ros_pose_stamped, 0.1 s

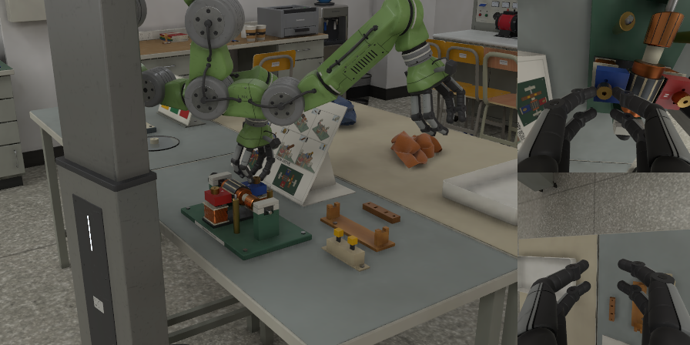R 374 -614 1121, 25 -35 -90, -94 15 -32, 41, tips 19 -29 147, 18 29 147, -18 29 147, -18 -29 147. L 244 -130 917, 1 16 -99, -100 10 0, 19, tips 19 18 147, 18 -17 147, -18 -18 147, -18 18 147. Base. Camera -820 -1282 1488, 65 68 -34, 72 -69 -2
right_pose: {position: {x: 0.3736, y: -0.6138, z: 1.1207}, orientation: {x: 0.615, y: -0.757, z: 0.222, w: 0.013}}
right_gripper: {position: 0.0414}
right_thumb: {thumb_x: 0.0185, thumb_y: -0.0287, thumb_z: 0.1465}
right_index: {index_x: 0.0184, index_y: 0.0286, index_z: 0.1465}
right_middle: {middle_x: -0.0184, middle_y: 0.0287, middle_z: 0.1465}
right_ring: {ring_x: -0.0184, ring_y: -0.0288, ring_z: 0.1466}
left_pose: {position: {x: 0.2436, y: -0.1301, z: 0.9172}, orientation: {x: -0.669, y: 0.739, z: 0.055, w: 0.058}}
left_gripper: {position: 0.0194}
left_thumb: {thumb_x: 0.0189, thumb_y: 0.0181, thumb_z: 0.1472}
left_index: {index_x: 0.0184, index_y: -0.0173, index_z: 0.1470}
left_middle: {middle_x: -0.0184, middle_y: -0.0180, middle_z: 0.1466}
left_ring: {ring_x: -0.0184, ring_y: 0.0181, ring_z: 0.1466}
base: {forward: 0.0000, left: 0.0000, turn_left: 0.000}

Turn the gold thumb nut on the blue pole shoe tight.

right_pose: {position: {x: 0.3737, y: -0.6137, z: 1.1216}, orientation: {x: 0.614, y: -0.757, z: 0.223, w: 0.014}}
right_gripper: {position: 0.0416}
right_thumb: {thumb_x: 0.0185, thumb_y: -0.0280, thumb_z: 0.1465}
right_index: {index_x: 0.0184, index_y: 0.0290, index_z: 0.1466}
right_middle: {middle_x: -0.0184, middle_y: 0.0289, middle_z: 0.1466}
right_ring: {ring_x: -0.0184, ring_y: -0.0291, ring_z: 0.1467}
left_pose: {position: {x: 0.2355, y: -0.1313, z: 0.9176}, orientation: {x: -0.831, y: 0.551, z: 0.068, w: 0.043}}
left_gripper: {position: 0.0159}
left_thumb: {thumb_x: 0.0189, thumb_y: 0.0171, thumb_z: 0.1462}
left_index: {index_x: 0.0184, index_y: -0.0173, index_z: 0.1460}
left_middle: {middle_x: -0.0184, middle_y: -0.0130, middle_z: 0.1466}
left_ring: {ring_x: -0.0184, ring_y: 0.0131, ring_z: 0.1466}
